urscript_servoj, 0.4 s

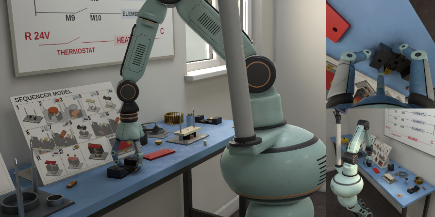R joints -34 31 123 -12 20 -56, 312 234 14, 0 0 -100, -20 98 0, 47, tips 0 -22 145, 33 19 145, -30 17 145. Torso joints 279. Base. Camera -560 1165 445, 60 -77 -19, -79 -61 -4
servoj([-0.6005, 0.5443, 2.1469, -0.2116, 0.3448, -0.9736])
rq_move(171)
set_thumb([0.000, -0.022, 0.145])
set_index([0.033, 0.019, 0.145])
set_middle([-0.030, 0.017, 0.145])
set_torso([0.279])
set_base([0.000, 0.000, 0.0000])

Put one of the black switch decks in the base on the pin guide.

servoj([-0.6012, 0.5391, 2.1471, -0.2184, 0.3491, -0.9674])
rq_move(198)
set_thumb([0.000, -0.010, 0.140])
set_index([0.015, 0.008, 0.140])
set_middle([-0.012, 0.007, 0.139])
set_base([0.000, 0.000, -0.0002])
